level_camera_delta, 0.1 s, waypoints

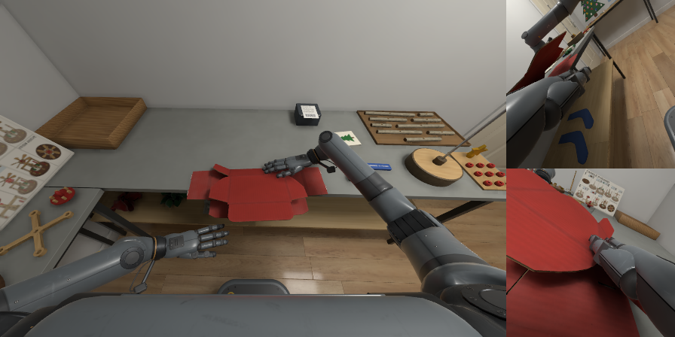R 142 601 415, -28 94 -22, -96 -25 13, 30, tips 60 102 74, 34 145 93, 6 152 102, -22 144 97. L -175 631 142, 26 96 10, -90 28 -34, 27, tips 58 -103 74, 33 -142 96, 6 -152 103, -22 -144 97. Base. Head 0 52. Camera 1370, 0 78 62, 100 0 0

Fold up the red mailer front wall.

R502510498501499496484t496502501i498489513m500499502r500499501 L572526530499492500499t500500500i499500500m500498497r500500500 B500500500 E500499
